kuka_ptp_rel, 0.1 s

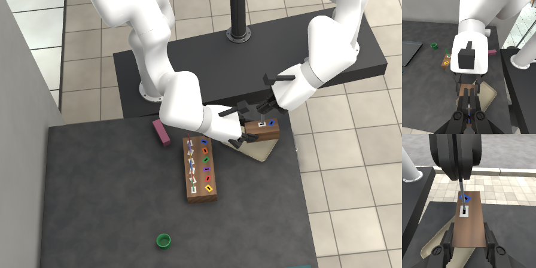R joints 48 -11 -34 147 70 48 -125, 419 -96 123, 6 81 -59, 100 -7 0, 43. L joints 54 -10 -19 133 64 41 -99, 414 -42 219, 1 -78 -62, -100 -1 -1, 2. Camera 1338 -318 1619, -53 5 -85, 20 98 -7

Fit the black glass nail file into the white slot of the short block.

R: PTP_REL {A1 0.00, A2 -0.10, A3 0.02, A4 0.06, A5 -0.04, A6 -0.04, A7 0.02}
R: GRIP(33.7)
L: PTP_REL {A1 0.04, A2 -0.03, A3 0.11, A4 0.18, A5 0.17, A6 -0.19, A7 -0.13}
L: GRIP(0.0)
